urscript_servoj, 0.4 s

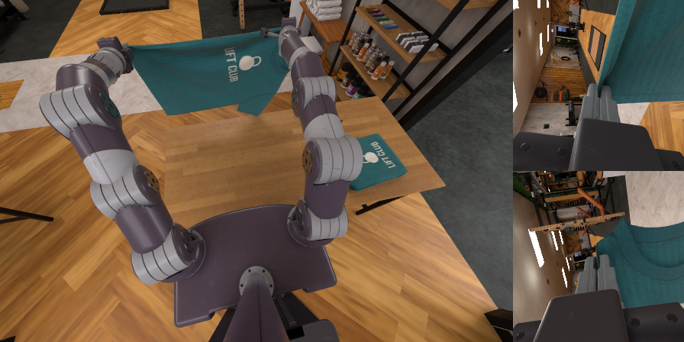R joints 6 33 40 29 93 -10 -4, 791 -308 504, 94 -28 -22, -22 0 -97, 6. L joints 14 51 -9 69 -60 -15 -34, 788 318 503, 97 1 -23, -23 1 -97, 4. Torso joints 826. Base. Camera 8 -13 862, 44 -10 -89, -21 -98 0
servoj([0.1116, 0.5765, 0.6911, 0.5107, 1.6255, -0.1708, -0.0781]) # right
rq_move(239) # right
servoj([0.2458, 0.8984, -0.1608, 1.2043, -1.0508, -0.2669, -0.5977]) # left
rq_move(245) # left
set_torso([0.826])
set_base([0.000, 0.000, 0.0000])

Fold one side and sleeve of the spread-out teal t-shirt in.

servoj([0.1192, 0.3840, 0.9953, 0.4375, 1.5393, -0.1641, 0.0009]) # right
rq_move(236) # right
servoj([0.2577, 0.7800, -0.0851, 1.3709, -0.8461, -0.3243, -0.8245]) # left
rq_move(253) # left
set_base([0.000, 0.000, -0.0002])
